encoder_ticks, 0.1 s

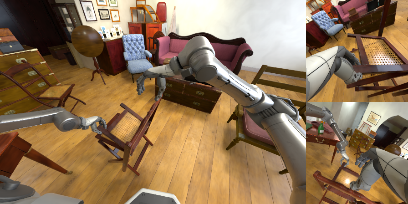R joints 71 36 -39 126 84 -70 27, 480 86 889, -11 25 -96, 26 94 22, 59, tips 12 13 134, 25 89 135, 6 89 135, -12 89 131. L joints 18 92 -48 108 -105 24 -150, 476 414 556, -5 -19 -98, -100 7 4, 25, tips 16 -34 134, 25 -72 136, 7 -76 134, -12 -74 130. Torso joints 445. Base. Head 9 41. Camera 138 15 1152, 75 11 -66, 15 -99 0
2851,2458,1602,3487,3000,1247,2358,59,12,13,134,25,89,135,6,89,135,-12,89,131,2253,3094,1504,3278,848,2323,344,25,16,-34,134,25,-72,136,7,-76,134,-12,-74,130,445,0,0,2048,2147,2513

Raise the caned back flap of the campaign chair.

2851,2458,1602,3487,2999,1247,2358,59,12,13,134,25,88,135,7,90,135,-12,89,131,2273,3134,1529,3351,875,2360,396,9,20,-73,114,22,-46,126,6,-65,131,-12,-70,130,445,0,0,2048,2147,2513
